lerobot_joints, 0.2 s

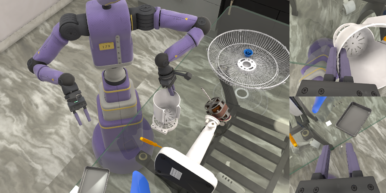R joints 11 51 -19 132 29 -59 -151, 389 -159 199, 77 26 -58, 32 -95 0, 28. L joints 100 71 -119 138 55 -82 -56, 282 238 160, 24 24 -94, 77 -63 3, 4. Torso joints 383. Camera 1139 -38 1259, -61 11 -78, 18 98 -1
{"right_j1.pos": 10.5, "right_j2.pos": 50.8, "right_j3.pos": -18.8, "right_j4.pos": 131.9, "right_j5.pos": 28.5, "right_j6.pos": -58.9, "right_j7.pos": -150.8, "right_grip.pos": 40, "left_j1.pos": 100.0, "left_j2.pos": 71.0, "left_j3.pos": -119.2, "left_j4.pos": 138.4, "left_j5.pos": 54.5, "left_j6.pos": -82.1, "left_j7.pos": -55.6, "left_grip.pos": 6, "t1.pos": 382.5}

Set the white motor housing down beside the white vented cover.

{"right_j1.pos": 10.6, "right_j2.pos": 50.7, "right_j3.pos": -18.8, "right_j4.pos": 131.9, "right_j5.pos": 28.6, "right_j6.pos": -58.9, "right_j7.pos": -150.8, "right_grip.pos": 40, "left_j1.pos": 98.4, "left_j2.pos": 70.2, "left_j3.pos": -119.8, "left_j4.pos": 137.8, "left_j5.pos": 52.3, "left_j6.pos": -81.3, "left_j7.pos": -54.3, "left_grip.pos": 1, "t1.pos": 382.6}
